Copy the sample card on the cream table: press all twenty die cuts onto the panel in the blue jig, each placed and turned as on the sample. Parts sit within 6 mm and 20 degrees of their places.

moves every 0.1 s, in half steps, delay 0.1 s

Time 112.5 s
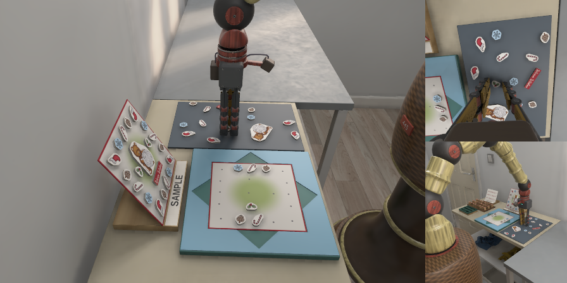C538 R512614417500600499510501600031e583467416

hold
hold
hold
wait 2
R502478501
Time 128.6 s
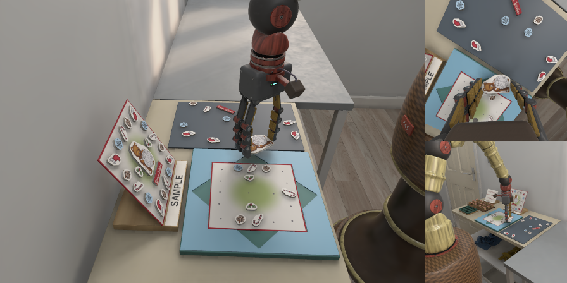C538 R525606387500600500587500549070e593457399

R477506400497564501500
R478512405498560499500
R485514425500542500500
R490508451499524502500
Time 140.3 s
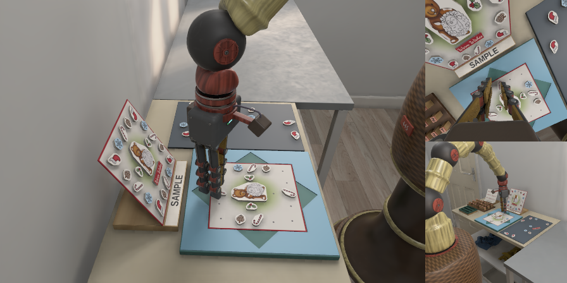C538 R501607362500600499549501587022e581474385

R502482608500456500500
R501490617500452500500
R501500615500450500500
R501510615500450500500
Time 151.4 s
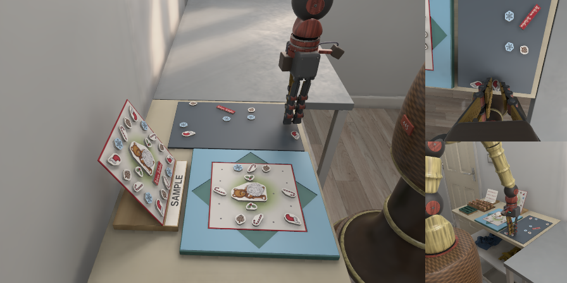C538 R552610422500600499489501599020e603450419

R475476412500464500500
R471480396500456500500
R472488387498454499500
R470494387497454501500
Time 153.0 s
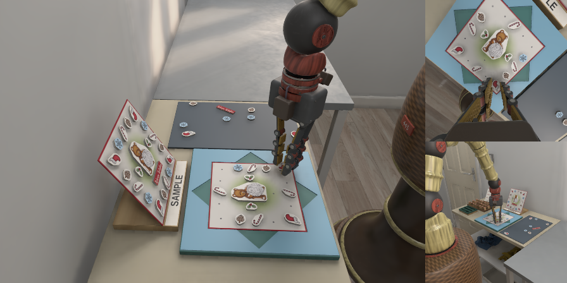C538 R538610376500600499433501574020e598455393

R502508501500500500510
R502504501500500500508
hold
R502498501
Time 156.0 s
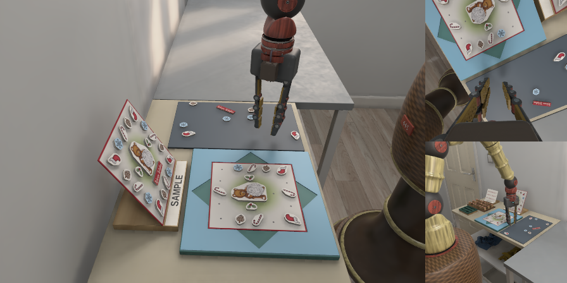C538 R533605409500600498409501541032e597453410

R476516609502464501500
R481514585502474501500
R488510558502486501500
R495504528
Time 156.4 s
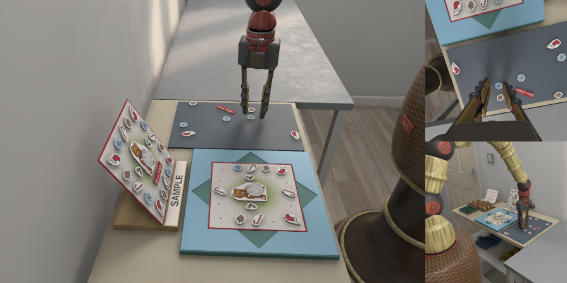C538 R528609428501600498402501521032e593457422

hold
hold
hold
R502510501
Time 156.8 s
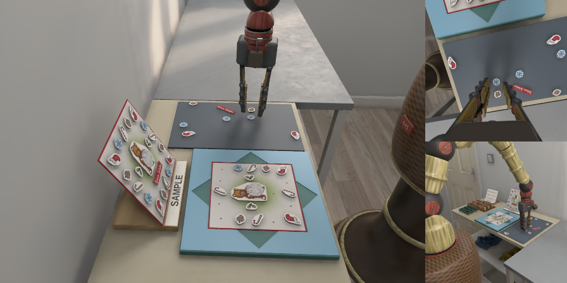C538 R527609431501600498402501520032e592458423

R502520501
R502522501
R500512500501500503483
R502506501
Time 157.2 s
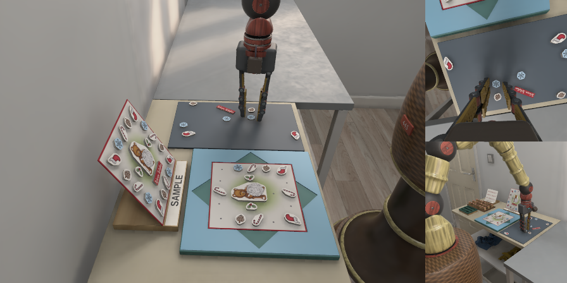C538 R527613431501600499402501520032e591461424

Re482506501
hold
hold
hold
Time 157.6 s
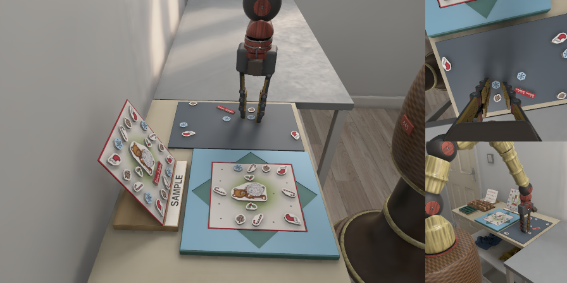C538 R527614430500600499402500520027e590461423

R504498501
hold
hold
R502480501500500500495
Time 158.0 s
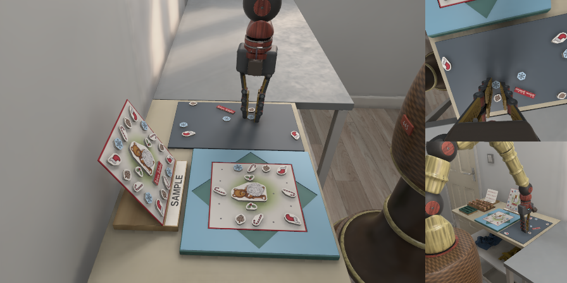C538 R527614430500600499402500520019e590461423

R503464497
R505462476500502500500
R514474449
R516480422500504500500
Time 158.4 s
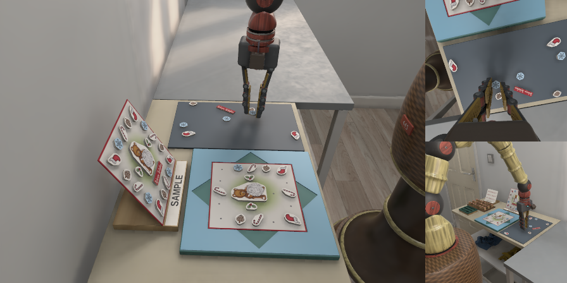C538 R528609427500600499402500521019e592457422

R518482406498506499500
R520484400498506499500
R522488401498506499500
R522492403498506499500
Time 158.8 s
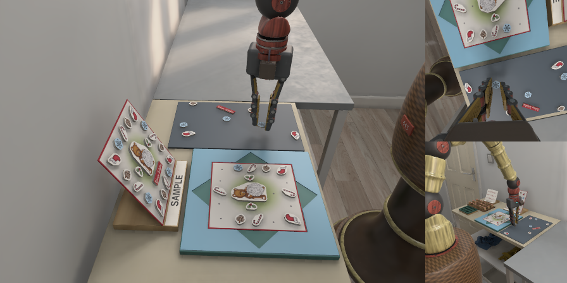C538 R532606408500600500403500524019e595454412

R520494402498506499500
R522500401498506499500
R522504401498506499500
R522508401498506499500
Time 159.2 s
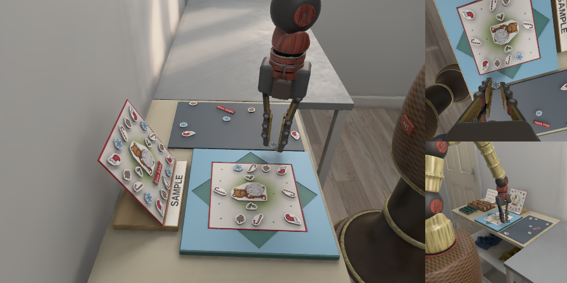C538 R535606388500600500404500529019e597453401

R520512407497506501500
R516510427
R512506453
R506500479
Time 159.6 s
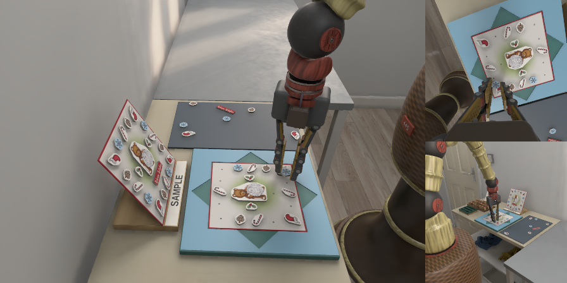C538 R539609370500600500405500532019e598455390

R504498495498502499500
hold
hold
R502504501
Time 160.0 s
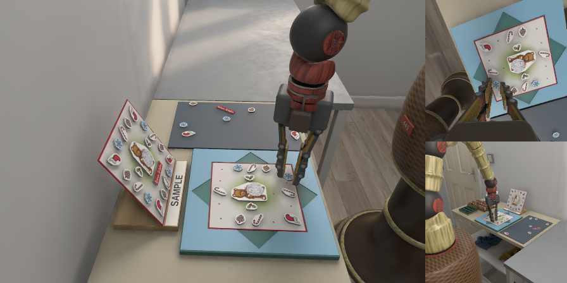C538 R539609368500600499405501532019e598455389

R502512501
R502514501
R502510501500500500510
R502504501499500502507
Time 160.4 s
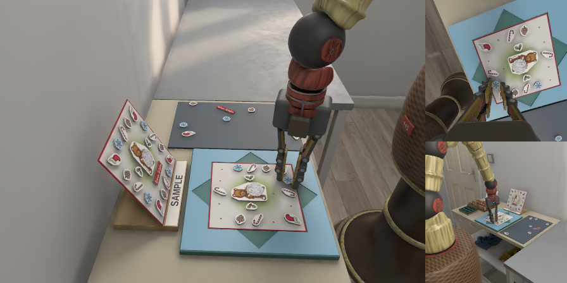C538 R539612368500600499405501532019e597457388

hold
hold
hold
R501498503
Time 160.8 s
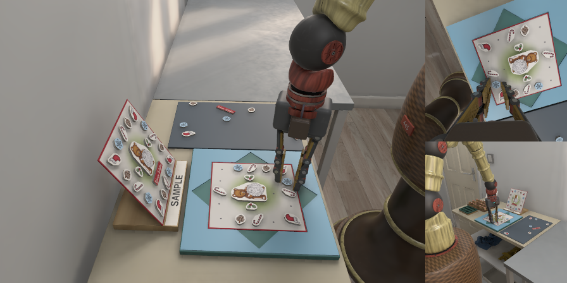C538 R539612368500600499405500532026e597457388

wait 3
R502488501
R504480500
R516482491
R529494486
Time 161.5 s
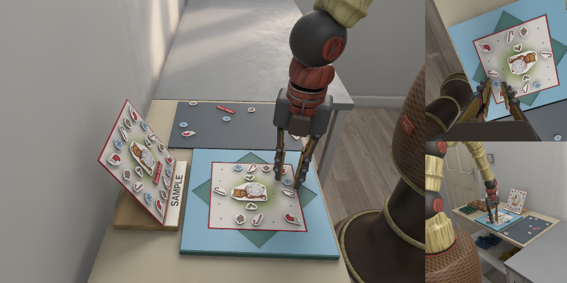C538 R539610368500600499405500532026e598456389

R524508488
R510512496
hold
R501506503
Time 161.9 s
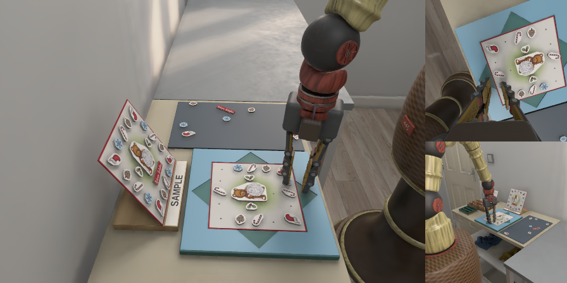C538 R543611366499600499405500532026e599456387

hold
hold
R506488502
R502474505499500497506
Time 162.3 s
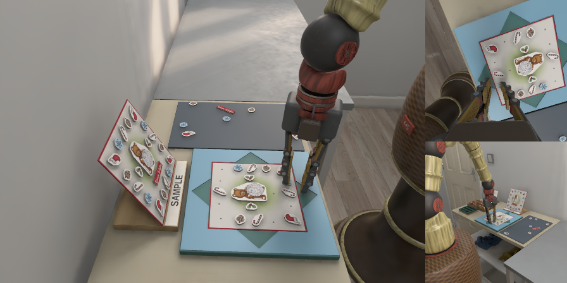C538 R543611366499600499405499532026e599456387

R488470525
R474476554500502500500
R462482579500504500500
R450482592500506500500
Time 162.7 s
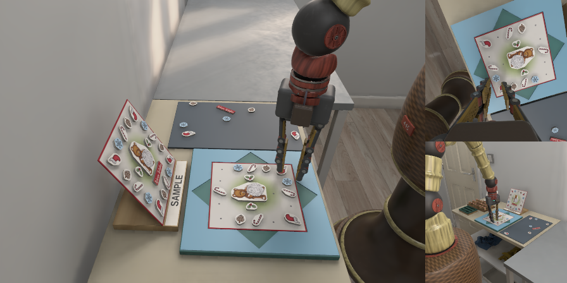C538 R539607373500600499406500533030e600454391

R448486598500508500500
R447490600500506500500
R450494598502506501500
R448498598502506501500
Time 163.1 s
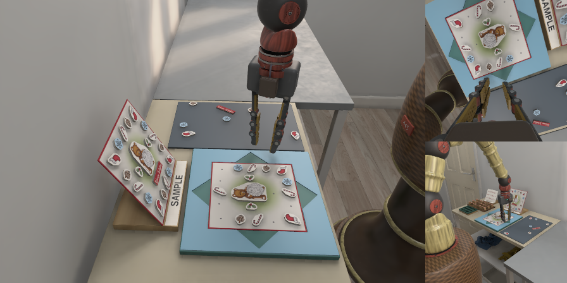C538 R528605393501600498407501537032e595455402

R448502598502506501500
R447508600502506501500
R447512600502506501500
R451514595502506501500
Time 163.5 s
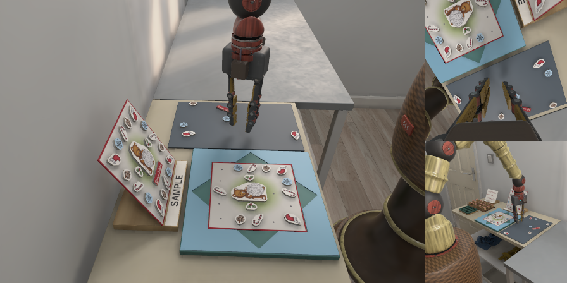C538 R517606413501600498409501541032e589459412

R462512573
R474508548501504503500
R488502523501502503500
hold
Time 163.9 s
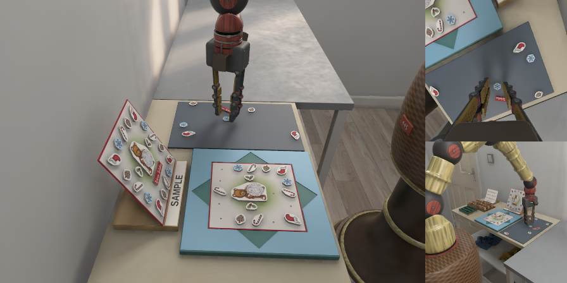C538 R510609426501600498410501544032e584465421

hold
hold
R502508501
R502520501
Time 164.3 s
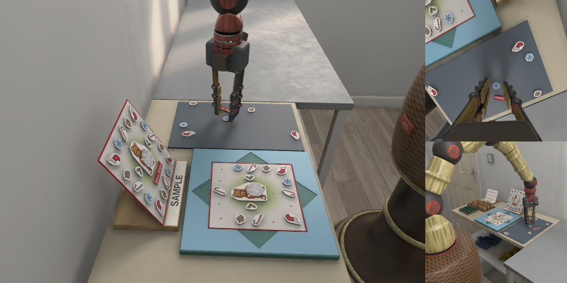C538 R510609427500600499410501544032e584466421

R504522501
R501514503500500500482
hold
R504500501
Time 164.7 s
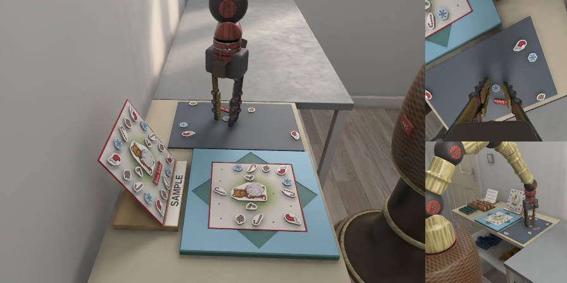C538 R509614427500600499410501544032e582468421

R504498501
hold
hold
hold
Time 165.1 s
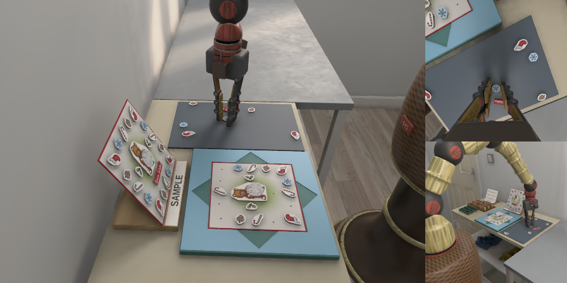C538 R510614427500600499410501544019e582469421

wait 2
R502480501
R501464496
R499462476500498500500
R497474447
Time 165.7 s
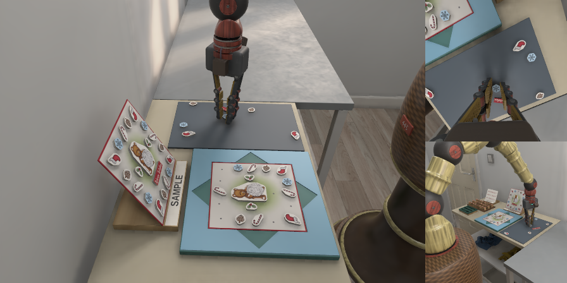C538 R510611426500600499410501544019e583467421

R493482420500496500500
R491482404500494500500
R493484398
R493486398497496501500
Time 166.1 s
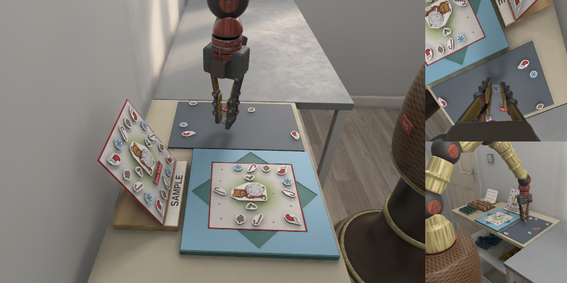C538 R508607412500600499409501541019e584465413

R493490400497494501500
R492492402497494501500
R493496400498494499500
R493496400
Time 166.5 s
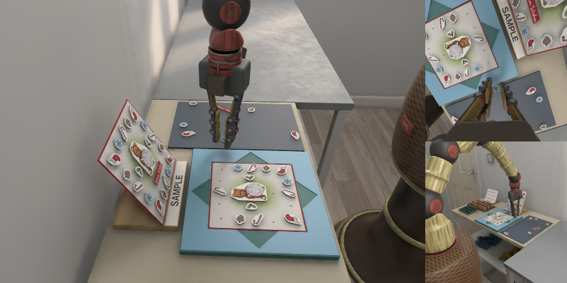C538 R506605391500600499407501538019e584466402

R493502398499496502500
R493504398499494502500
R493508398497494501500
R493508405497496501500
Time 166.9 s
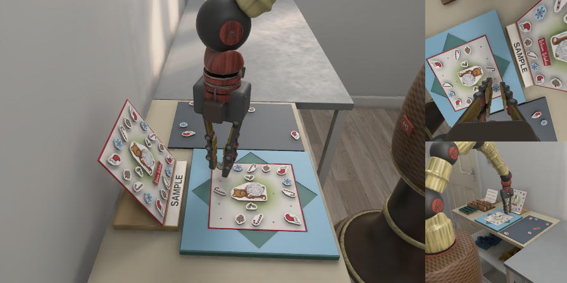C538 R504606369500600500406500535019e583470390

R496508425
R498504452497498501500
R500500478
hold
